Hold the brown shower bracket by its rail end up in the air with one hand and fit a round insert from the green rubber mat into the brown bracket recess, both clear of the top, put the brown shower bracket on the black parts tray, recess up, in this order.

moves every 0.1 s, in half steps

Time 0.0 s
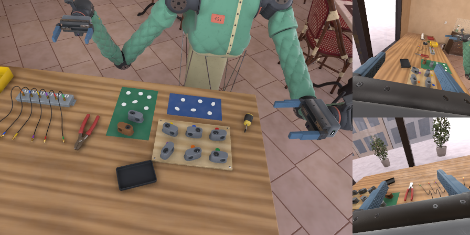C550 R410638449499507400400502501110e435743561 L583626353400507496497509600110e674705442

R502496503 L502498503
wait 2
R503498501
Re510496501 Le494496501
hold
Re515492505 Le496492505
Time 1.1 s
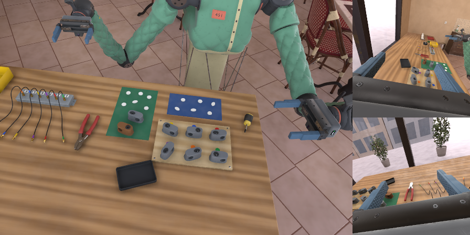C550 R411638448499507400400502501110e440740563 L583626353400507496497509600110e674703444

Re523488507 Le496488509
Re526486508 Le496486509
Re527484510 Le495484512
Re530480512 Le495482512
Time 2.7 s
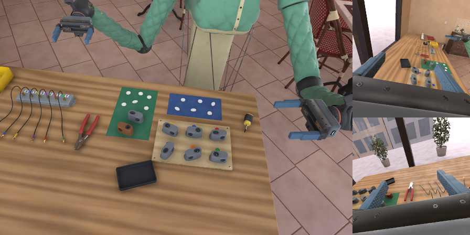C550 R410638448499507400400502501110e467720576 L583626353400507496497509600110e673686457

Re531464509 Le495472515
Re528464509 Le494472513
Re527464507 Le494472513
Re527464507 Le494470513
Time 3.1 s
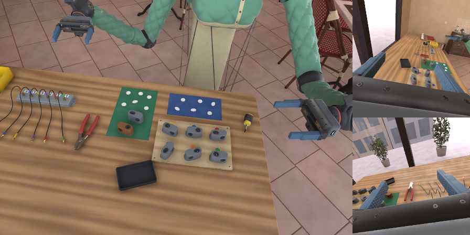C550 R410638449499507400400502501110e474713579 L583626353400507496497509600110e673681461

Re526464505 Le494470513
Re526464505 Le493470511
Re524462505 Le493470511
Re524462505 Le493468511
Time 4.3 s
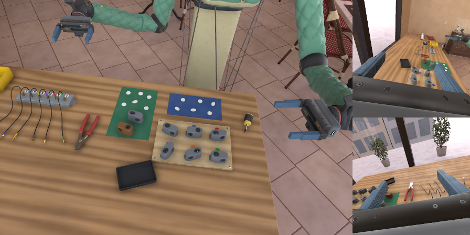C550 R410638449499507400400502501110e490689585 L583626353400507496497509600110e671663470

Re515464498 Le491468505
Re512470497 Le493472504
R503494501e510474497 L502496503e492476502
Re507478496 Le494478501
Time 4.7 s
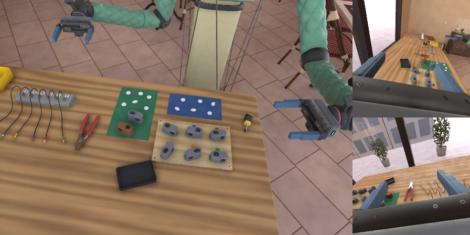C550 R410638449499507400400502501110e494682586 L583626353400507496497509600110e670658472

Re506480494 Le493480500
Re506482494 Le495482499
Re504484495 Le494484497
hold
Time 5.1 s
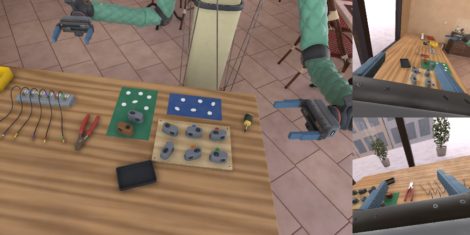C550 R410638448499507400400502501110e495678586 L583626353400507496497509600110e669654473

Re501490495 Le495486496
hold
hold
hold
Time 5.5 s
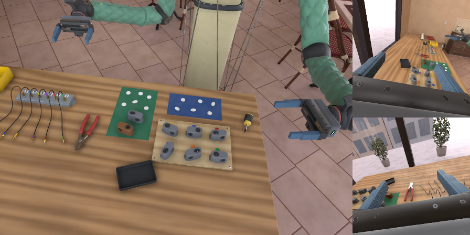C550 R410638448499507400400502501110e496676586 L583626353400507496497509600110e669653473

hold
hold
R508502490501494502460 L484502516501500497460
R516510476505488504460 L463512531501498495460
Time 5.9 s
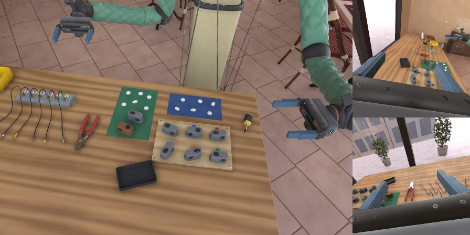C550 R411639447501508400400501499109e495676586 L581627354400509496497509600109e669653474

R526518461509480507460 L441522549502498492460
R532522451511474507460 L426530560503496489460
R532526448512472509472 L420532566503496489468e483522533
R534526447512472509500 L419534567502496487500e477522532
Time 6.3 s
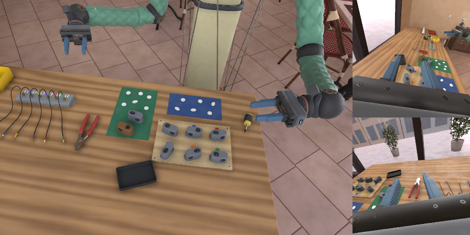C550 R417645437518516403402496481050e484675584 L565633366402516494495507600046e668658480

R537528448512472509500 L420536566502496487500
R538530450512472509500e437490465 L422536565505496488500
R538528450512470509500e436488459 L420536566505498488500
R534528452512472509500 L422534565503498489500
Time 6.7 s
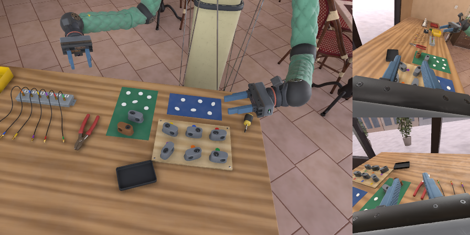C550 R424651426536525410408493461050e472672578 L549642379404525492493505600046e664662487

R534530452512472509500 L420538566502496487500
R537532453512472509500 L419538567504496486500e466518520
R536530455512472509500 L420538566504496486500
R536532455512472509500 L419540564505498488500
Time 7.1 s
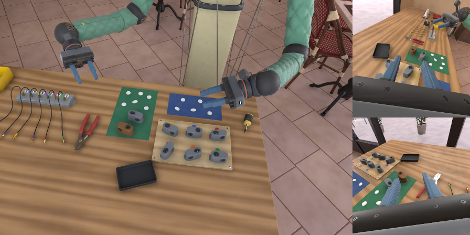C550 R431659416551535421418491443050e460669570 L531650392407534490491504599046e658666492

R535532456512472509500 L423540562503496489500
R537534457512472509500e453482437 L423540562503496489500e451516520
R537532460511472507500e458484432 L423542562502496487500e447516520
R538536462511472507500e461482430 L422544560504498486500e443514517
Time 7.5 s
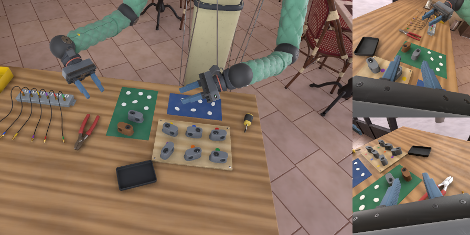C550 R439667406563544436432493427050e451665559 L514660404410542488488503599046e650670497

R536536463512472509500e462480432 L423546559504498486500
R537538464512472509500 L425548558504496486500
R539540468512472509500 L424554556502496487500
R539542472512472509500 L425558554503496489500
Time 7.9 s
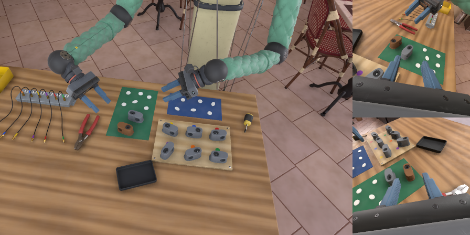C550 R446676399571553454448496415050e444661546 L498671415415551488486501599046e639673502

R538542478512474509500 L432562547503496489500
R534538482510478508500 L445558537503496489500e444504519
R529530490507482508500 L463550524502498492500e456502512
R520518495505488504500 L479536512501500495500
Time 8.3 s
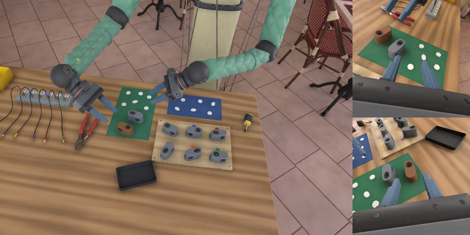C550 R452684395574559469462499408050e441658536 L487683421419556487484500599046e630674507

R512508500 L491518505
R505500501501498502500
R501496502
hold
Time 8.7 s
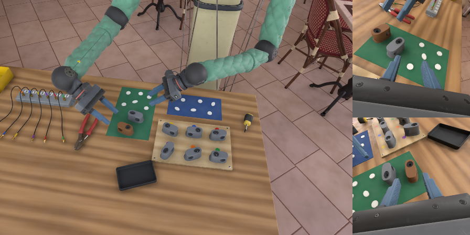C550 R453685395574560471463500407050e440658535 L487684421419557487485500599046e628674507

hold
hold
R504494502 L504496502
R504492502 L504494502
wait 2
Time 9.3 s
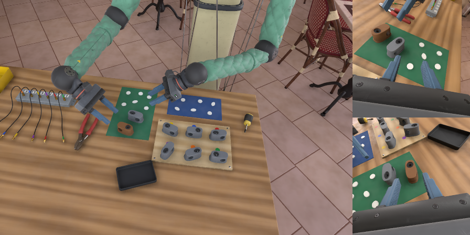C550 R453684395574560471463500407050e440658535 L487684421419557487485500599046e629674507

hold
R505510501500500500493e512506488 L495508503500498500481
R512524500e518510487 L488522503
R521536497500502500500 L482536506
R528538493500502500500 L481542504
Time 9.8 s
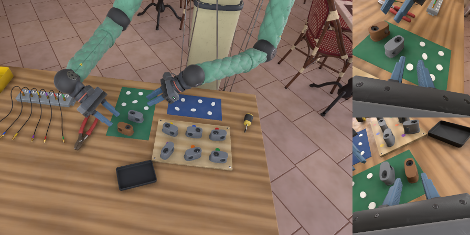C550 R455689395574560470463500407043e443659534 L484689422419557487484500599027e627674508

R530534492 L484540505
R528524493 L488534503
R520514495 L495522503499500498500
R517510497 L499514503
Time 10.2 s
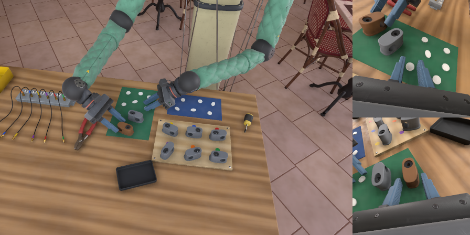C550 R460695393574560470463500407043e446661533 L481696422419558487484500599027e625674508

L501504502
L501500502
hold
R501496502500500500460
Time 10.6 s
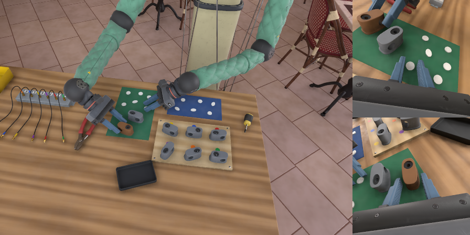C550 R461696393574560470463500407043e447661533 L481697422420558487484500599027e625674508

R501496502500500500460
R501496502500500500460
R502496503500500500490
R502496503500500500490
R501496502500500500490
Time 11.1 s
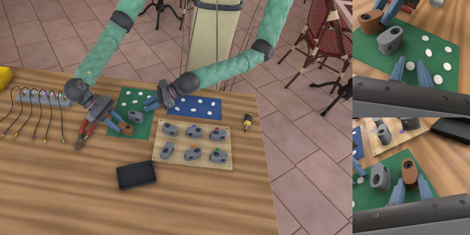C550 R461696393574560470463500407027e447661533 L481697422420558487484500599027e625674508

hold
R503496501
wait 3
L501496502500500500493
hold
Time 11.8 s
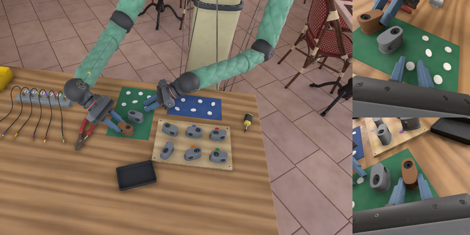C550 R461696392574560470463500407027e447661533 L481697422420558487484500599027e625674508

hold
hold
L504496502500500500497
hold
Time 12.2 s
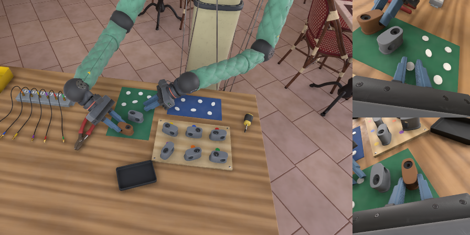C550 R461696392574560470463500407027e447661533 L481697422420558487484500599020e625674508

L503498501500500500497
L501498502
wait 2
R501482502 L504480502
R501464502e499498491 L507458500e493496492
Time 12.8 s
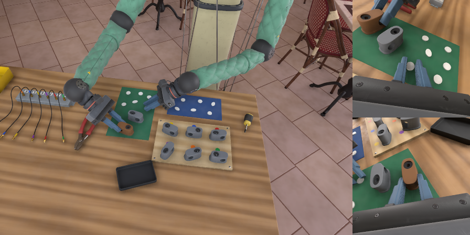C550 R461695392574560470463500407027e446661533 L481697422420558487484500599019e625674508

R504442500500506500500e500498496 L509430492e493492483
R508432498500512500500e501500502 L509412483e492488470
R509426492498518501500e502502503 L508404470e487482454
R512426488499522498500e508506502 L503410459e480478447
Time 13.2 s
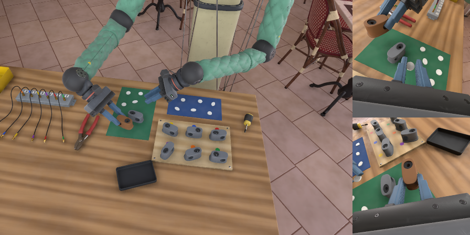C550 R462683392572560465456500410027e446661535 L483681419420558487484500599019e624673504

R519432482499524498500e514508496 L497416444e473470435
R521442481499522498500 L492426435e468466430
R522460482499516498500 L487438426e463460429
R518474487499512498500 L481446421e457456428
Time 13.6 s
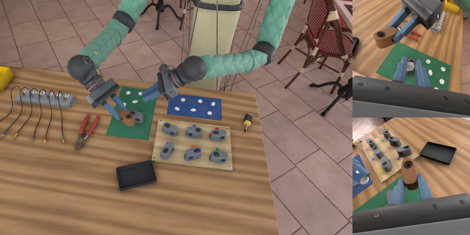C550 R466672388566559454443501418027e449663536 L481666405420558487484500599019e619667491

R512486493 L475456417e452452426
L469470416e449450430
L467484429e451452441
L468496442498500501500e454458453
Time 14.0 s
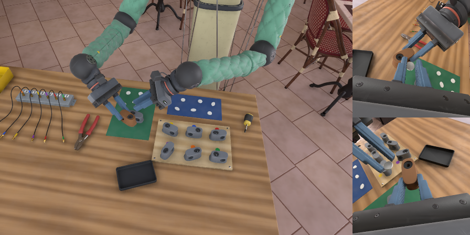C550 R467671386565559452440501420027e450664535 L475660388420558487484500599019e611658478

L476502463e463470469
L484504477e469478479
L492500491
L499498498500500500500
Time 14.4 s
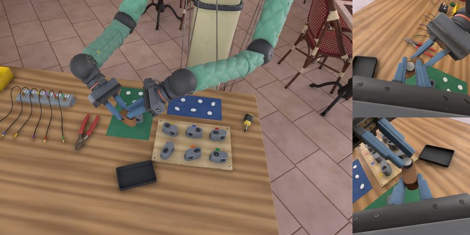C550 R467671386565559452440501420027e450664536 L471661382419558487484500599019e606654474

hold
hold
L502500503
L502506503
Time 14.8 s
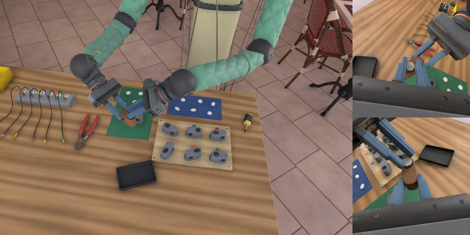C550 R467671386565559452440501420027e450664535 L471662382419558487484500599019e606654474

L502506503
L503504501
L503502501
hold
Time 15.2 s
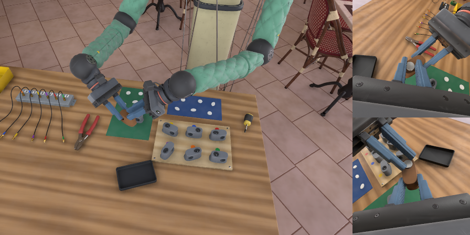C550 R467671386565559452440501420027e450664535 L471664382419558487484500599019e606654475

L502498503
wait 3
L501496502500500500506
hold
hold
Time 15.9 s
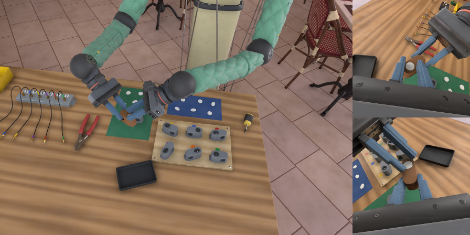C550 R467671386565559452440501420027e450664535 L471664382420558487484500599025e606654475

L504496502
L504494502
L504490502
L502488503
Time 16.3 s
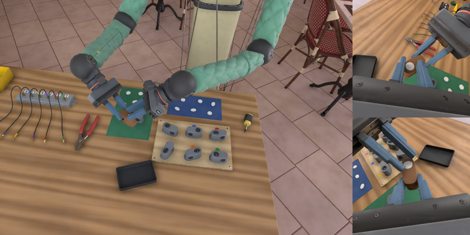C550 R467671386565559452440501420027e450664535 L471663382420558487484500599025e606654474

hold
hold
L503496501500500500475
hold
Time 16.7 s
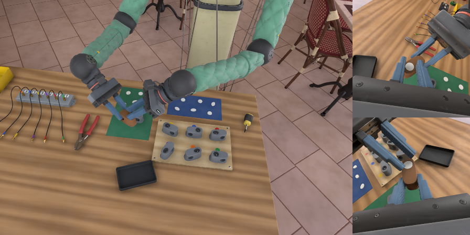C550 R467671386565559452440501420027e450664535 L471663382420558487484500599013e607654474

hold
hold
L502498503
L502500503
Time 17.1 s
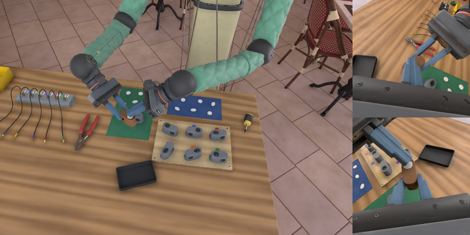C550 R467671386565559452440501420027e450664535 L471663382420558487484500599000e607654474

L502504503
L501506502
L501506502
hold
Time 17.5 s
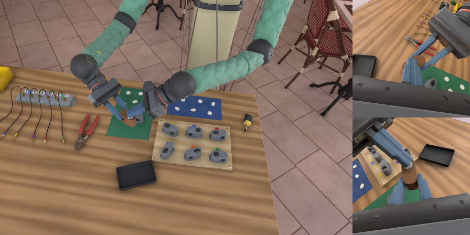C550 R467671386565559452440501420027e450664535 L471664382419558487484500599000e607654475

L504500502
L504492502
L505486501
L516476504
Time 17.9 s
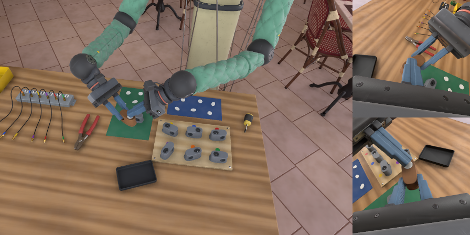C550 R467671386565559452440500420027e450664535 L471663382420558487484500599000e607654474

L527472507
L522478506
hold
hold
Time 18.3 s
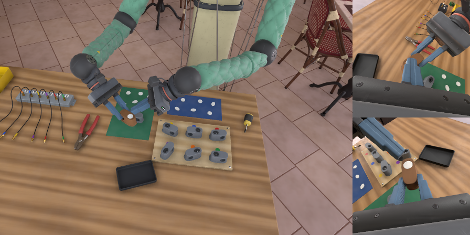C550 R467671387565559452440500420027e450664536 L475660383420558487484500599000e610655474

hold
R506496487500496500500 L516486504500500500540e498500501
R511494471500488500500 L535474507500500500540
R517494446498480501500 L559462509500500500540
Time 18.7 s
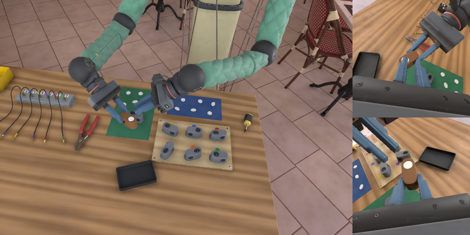C550 R468671382568559456445501416027e450663531 L479657384420558487484500599028e612656475

R517496430499474503500 L574454512500500500533
R521500418501470502500e503464371 L578454514
R520502412500470500500e511458361 L573456513
R521508413500470500500e518452362 L553466511
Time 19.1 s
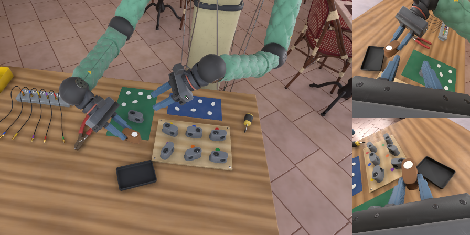C550 R472672365576559471464501407027e449656508 L494648386420558487484500599050e623658475

R517510415499468503500e521442358 L536476509
R518520420499468503500e528436358 L518486508
R517532423499468503500e534428357
R515550435500472500500e540426367
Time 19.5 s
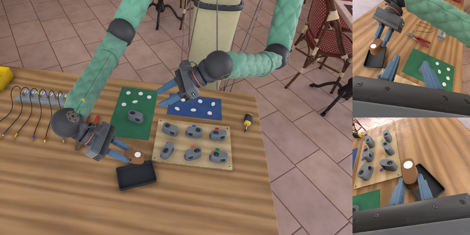C550 R475678348580559489487500401027e454644482 L497646386420558487484500599050e627659476

R513562451501478502500e544430381
R508568470499488503500e539444409
R506558487
R502544499
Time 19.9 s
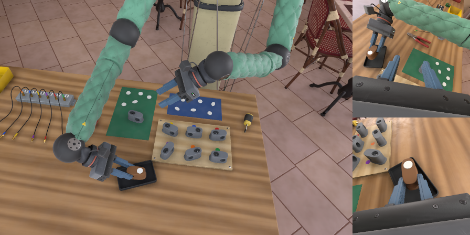C550 R477692341580559496494500400027e460636467 L497646386420558487484500599050e627659476

R500528504
R502516503
R504506502500500500500 L503498501
R503500501
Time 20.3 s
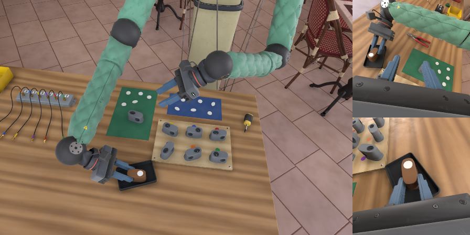C550 R477696341580559496494500400027e462635466 L497646386420558487484500599050e627659476

hold
hold
hold
R502498503500500500511
hold
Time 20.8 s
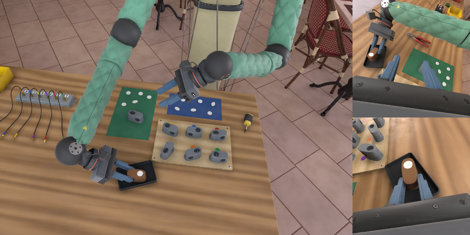C550 R477696341580559496494500400031e462635465 L497646386420558487484500599050e627659476

hold
hold
R496484505
R480470505
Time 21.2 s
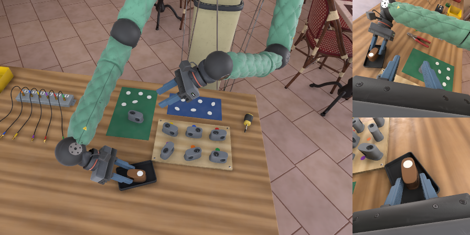C550 R476695341580559496494500400038e461635465 L497646386420558487484500599050e627659476

R464452505
R449434504
R443426506500500500512
R447424505e479464480
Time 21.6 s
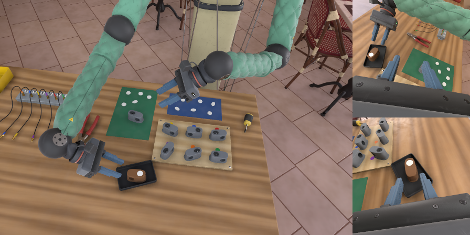C550 R467684342580560496494500400042e455632467 L497646386420558487484500599050e627659476

R460436507e486470480
R475452505e494472478
R484470505
hold
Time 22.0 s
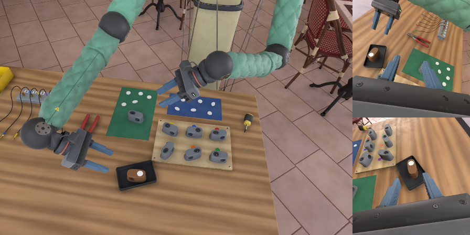C550 R460675342580559496494500400050e451630467 L497646386420558487484500599050e627659476

hold
R504496502
hold
hold
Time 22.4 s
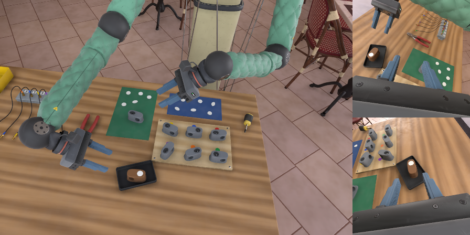C550 R459674342580559496494500400050e451629467 L497646386420558487484500599050e627659476

hold
R502496503
hold
hold
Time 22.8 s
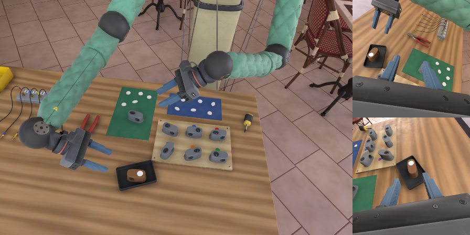C550 R459674342580559496494500400050e451629467 L497646386420558487484500599050e627659476

done
